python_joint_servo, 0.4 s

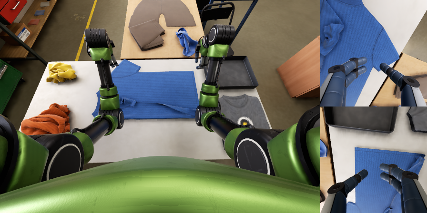R joints 4 26 112 10 -100 170, 605 -235 186, -1 1 -100, -98 -20 1, 27, tips 0 -22 144, 12 22 146, -12 22 146. L joints 2 26 111 -10 -91 -168, 635 259 187, 12 0 -99, 94 31 12, 28, tips 0 23 145, 12 -23 146, -12 -23 146. Torso joints 559. Base. Head -1 66. Camera 94 -1 740, 40 -1 -92, -2 -100 0
right.servo_j([0.065, 0.458, 1.959, 0.175, -1.739, 2.973])
right.gripper.move(0.027)
right.move_thumb(0.000, -0.022, 0.144)
right.move_index(0.012, 0.022, 0.146)
right.move_middle(-0.012, 0.022, 0.146)
left.servo_j([0.035, 0.446, 1.941, -0.175, -1.583, -2.927])
left.gripper.move(0.028)
left.move_thumb(0.000, 0.023, 0.145)
left.move_index(0.012, -0.023, 0.146)
left.move_middle(-0.012, -0.023, 0.146)
torso.move(0.559)
base.move(0.000, 0.000, 0.000)
head.move(-0.023, 1.156)

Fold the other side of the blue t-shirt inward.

right.servo_j([0.070, 0.419, 1.803, 0.181, -1.541, 2.929])
right.gripper.move(0.031)
right.move_thumb(0.000, -0.025, 0.146)
right.move_index(0.012, 0.024, 0.147)
right.move_middle(-0.012, 0.024, 0.147)
left.servo_j([0.030, 0.533, 1.597, -0.153, -1.374, -2.925])
left.gripper.move(0.031)
left.move_thumb(0.000, 0.025, 0.145)
left.move_index(0.012, -0.024, 0.146)
left.move_middle(-0.012, -0.024, 0.146)
